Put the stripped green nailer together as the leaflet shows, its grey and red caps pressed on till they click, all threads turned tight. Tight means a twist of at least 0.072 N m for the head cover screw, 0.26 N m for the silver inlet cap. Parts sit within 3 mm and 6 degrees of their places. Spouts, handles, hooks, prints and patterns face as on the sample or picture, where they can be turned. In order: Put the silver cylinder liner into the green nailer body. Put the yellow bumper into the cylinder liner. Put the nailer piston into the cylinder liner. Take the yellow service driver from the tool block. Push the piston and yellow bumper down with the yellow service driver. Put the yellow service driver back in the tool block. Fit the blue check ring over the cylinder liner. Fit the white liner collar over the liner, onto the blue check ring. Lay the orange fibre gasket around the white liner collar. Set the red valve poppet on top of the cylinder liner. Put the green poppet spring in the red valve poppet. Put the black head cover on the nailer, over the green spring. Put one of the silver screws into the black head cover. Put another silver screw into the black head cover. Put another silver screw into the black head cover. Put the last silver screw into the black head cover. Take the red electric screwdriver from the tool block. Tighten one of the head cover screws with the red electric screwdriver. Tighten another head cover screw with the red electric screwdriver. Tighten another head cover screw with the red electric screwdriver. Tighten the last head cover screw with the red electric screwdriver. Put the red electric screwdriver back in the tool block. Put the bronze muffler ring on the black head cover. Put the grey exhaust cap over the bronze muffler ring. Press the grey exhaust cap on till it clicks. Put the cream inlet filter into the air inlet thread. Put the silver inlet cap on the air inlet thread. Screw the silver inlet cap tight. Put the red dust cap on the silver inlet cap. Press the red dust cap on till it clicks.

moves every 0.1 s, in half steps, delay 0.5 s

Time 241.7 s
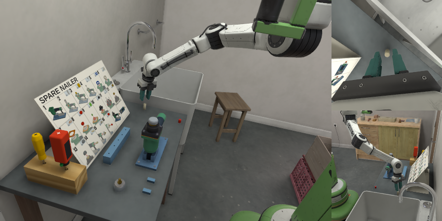C531 R487647517491599514582499557030e566546495

R500538496
R498532499
R500522500
R500506500
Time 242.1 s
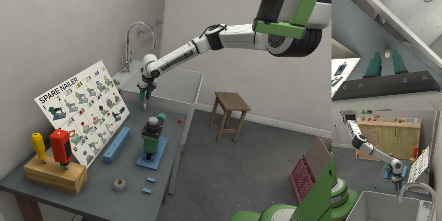C531 R487648517491598514582500557030e566547495

hold
R500500500500500500478
hold
hold
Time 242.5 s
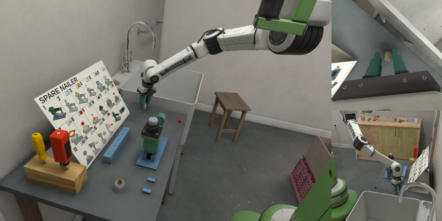C531 R487656516490599514582500557030e564551492

hold
R502498501
hold
hold
hold
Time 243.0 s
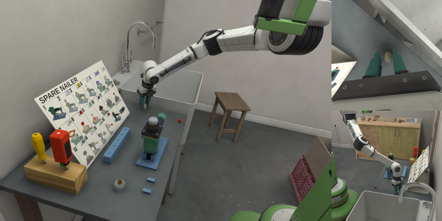C531 R487656516490599514582500557029e564552492

R500494500
R502486496
R509476482490502502500
R517472468480502503500
R521478464471504503500
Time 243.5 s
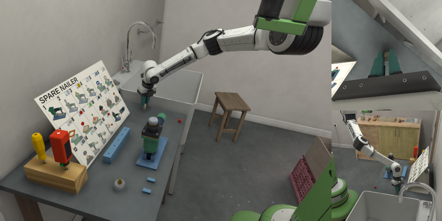C531 R487656517490599514582500557015e564552492

R518486464464504504500
R516490465462504503500
R516490465462504503500
R517488462462504503500e520514501
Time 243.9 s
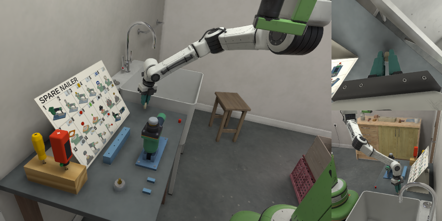C531 R488652514489599510583503556015e566550494

R520488461461506505500e524514501
R521488459461506505500
R522488457461504505500
R523486456462504503500
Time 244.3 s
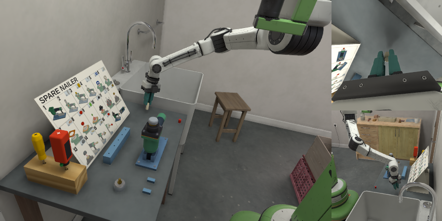C531 R492649507487598486584519551015e573550496

R524486454462504503500
R524484454463504506500
R524484454463504506500e526526493
R525484456462504503500e521526490
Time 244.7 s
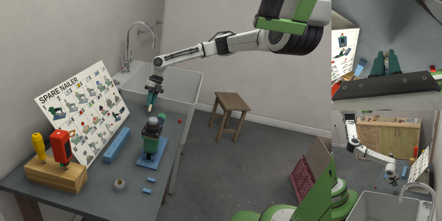C531 R496647499482590461585534540015e578553496

R524484458462504503500e517530489
R523484460461504505500e516530486
R523482460461504505500
R519484463462504503500
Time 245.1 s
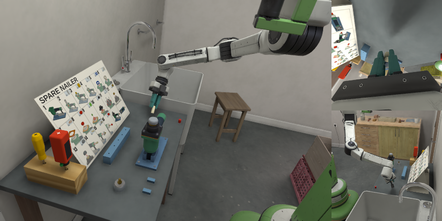C531 R501644489478576439584547527015e584560495

R518484464462504503500
R517484468463504506500
R516484470464504504500
R517484466467504503500
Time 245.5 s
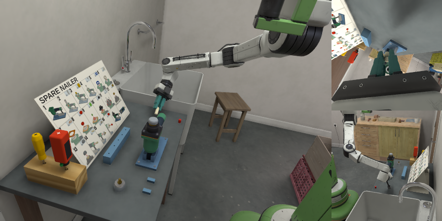C531 R506641480473556421583554510015e588565492

R519486463471504503500
R517488464480502503500e530532477
R510492467488500501500e525526482
R503496481
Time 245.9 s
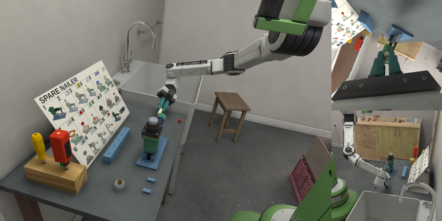C531 R509638474470535411582557495015e590573488

R501500494
hold
hold
hold
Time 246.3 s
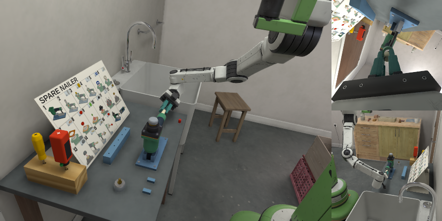C531 R513635466467515407580557480015e594580484

hold
R500498500
hold
R499498497
R497498492
R497498487
R497500487500502500500
R499500488
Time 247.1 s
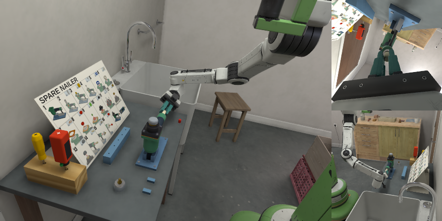C531 R513635464467514407580556480015e596582482

R498498490
R497498489
R497500487
R497500487
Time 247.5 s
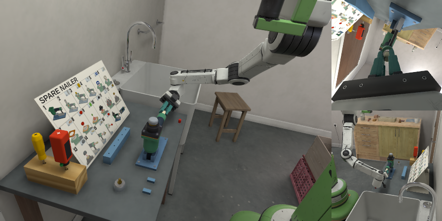C531 R513634463467514407580556480015e596582482

R497500489
R497498489
R497500489
R498500490
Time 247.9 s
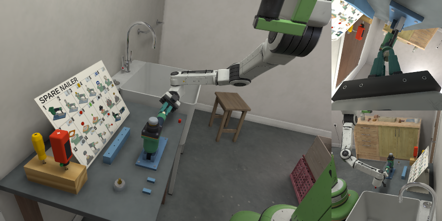C531 R512634460466514407580556479015e598583481

R499500493
hold
hold
hold
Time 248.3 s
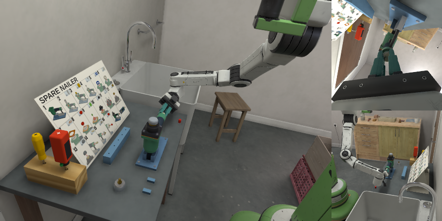C531 R511634458466514407580556479015e599584481

R500498500500500500510
hold
hold
hold
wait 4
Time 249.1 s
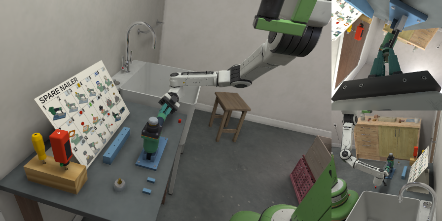C531 R511634457466514407580556479015e599584480

R503500515e494490508
R509496531503500499528
R514476548513500496500
R511452548524500492500
R492436525531500489500e533432546
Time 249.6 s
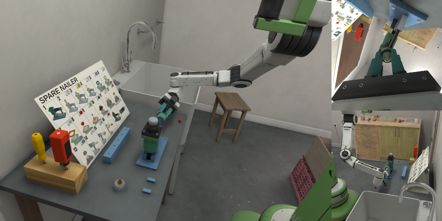C531 R511634457466514407580556479025e599584480

R467434490531500487500
R442456463533500488500
R424486452533500488500e453450530
R412510443531502487500e425460522
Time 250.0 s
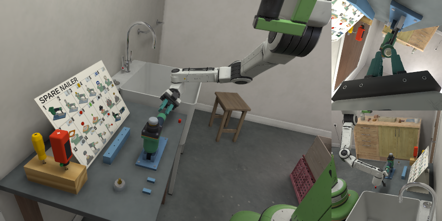C531 R513633462466518408581556481025e600581483

R409520442531502489500e412466513
R407522441530502491500e401468505
R407522441530500491500e391464498
R410524438528500490500e385464488
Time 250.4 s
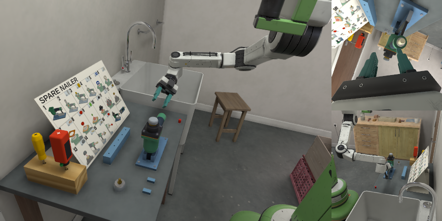C531 R505621461469544416586551496052e603567492

R415526434531502489500e383462478
R428526425532502490500e387460471
R446526413533502488500e389456463
R469526403533502488500e398458458
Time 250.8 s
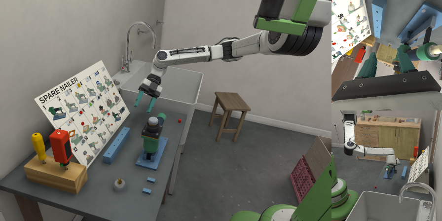C531 R488624451473562426590544504053e585559495

R490522398533502488500
R508520396531502489500
R519520397530502491500
R525520396528502490500
